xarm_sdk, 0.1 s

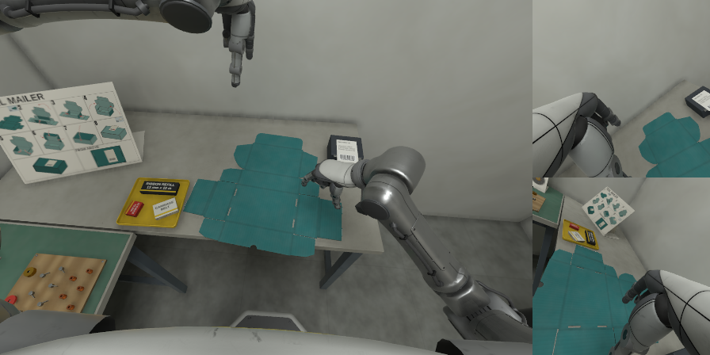R 478 -125 170, 5 6 -100, 63 77 8, 65, tips 9 -6 134, 16 103 136, 6 47 80, -11 44 71. L 579 73 476, 0 0 -100, -100 7 0, 63, tips 10 4 134, 17 -103 137, 6 -47 80, -11 -43 72. Base. Head 3 53. Camera 128 3 709, 59 4 -80, 6 -100 0
right.set_servo_cartesian([477.9, -125.1, 170.2, 175.5, 0.1, 140.6])
right.set_gripper_position(530)
right.move_thumb(9.4, -5.5, 133.8)
right.move_index(16.2, 103.3, 135.9)
right.move_middle(6.3, 47.3, 80.1)
right.move_ring(-10.8, 43.5, 71.1)
left.set_servo_cartesian([578.8, 72.6, 476.0, 179.8, 0.2, -94.1])
left.set_gripper_position(517)
left.move_thumb(9.6, 4.2, 133.9)
left.move_index(16.6, -103.0, 136.9)
left.move_middle(6.3, -47.2, 80.0)
left.move_ring(-10.8, -43.1, 71.7)
base.move(0.0, 0.0, 0.0)
head.move(3.3, 53.3)

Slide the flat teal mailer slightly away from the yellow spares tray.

right.set_servo_cartesian([484.1, -119.5, 141.4, 177.3, 0.2, 149.6])
right.set_gripper_position(436)
right.move_thumb(10.0, 1.6, 133.5)
right.move_index(16.2, 93.3, 133.9)
right.move_middle(6.3, 47.2, 80.0)
right.move_ring(-11.0, 43.8, 70.9)
left.set_servo_cartesian([573.2, 89.7, 435.1, 179.8, 0.2, -105.1])
left.set_gripper_position(430)
left.move_thumb(11.6, -5.8, 133.9)
left.move_index(16.5, -99.3, 135.0)
left.move_middle(6.4, -47.1, 80.7)
left.move_ring(-11.0, -43.0, 71.4)
base.move(0.1, 0.0, 0.0)
head.move(3.4, 53.3)
